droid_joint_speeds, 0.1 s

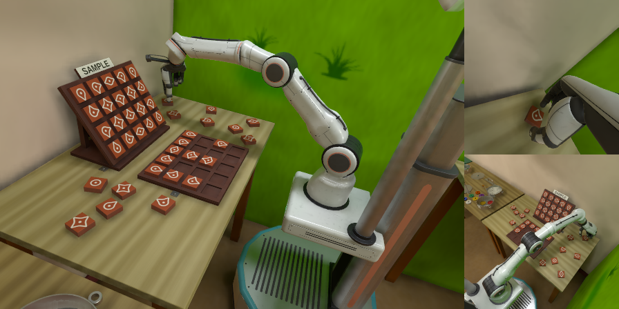R joints 10 46 52 -49 66 37, 841 -225 51, 1 -2 -100, 59 -81 2, 35, tips 21 27 177, 21 106 179, 9 61 105, -14 57 94, -30 55 85. Torso joints 327. Base. Camera 229 924 602, 19 -82 -55, -94 -31 14

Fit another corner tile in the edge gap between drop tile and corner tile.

[0.00, 0.01, -0.01, 0.00, 0.00, 0.00, 0.74, 0.000, 0.000, 0.000, 0.000, 0.000, 0.000, 0.000, 0.000, 0.000, 0.000, 0.000, 0.000, 0.000, 0.000, 0.000, 0.000, 0.000, 0.000, 0.00]
